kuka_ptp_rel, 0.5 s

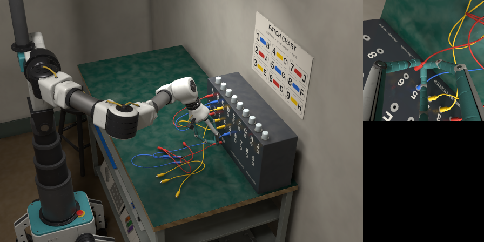R joints 95 64 -108 113 59 -68 -47, 641 -375 128, 40 -15 -90, -20 95 -25, 5, tips 0 -13 198, 2 5 196, -7 5 199. Torso joints 368. Base. Camera -79 -1931 1489, 28 76 -59, 94 -35 0

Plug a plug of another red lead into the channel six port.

PTP_REL {A1 -0.70, A2 -2.22, A3 0.79, A4 -3.56, A5 0.62, A6 0.50, A7 -0.83}
GRIP(0.0)
SET_thumb({thumb_x 0.0, thumb_y -2.5, thumb_z 0.9})
SET_index({index_x 2.2, index_y 2.0, index_z 1.4})
SET_middle({middle_x -1.6, middle_y 2.0, middle_z 1.0})
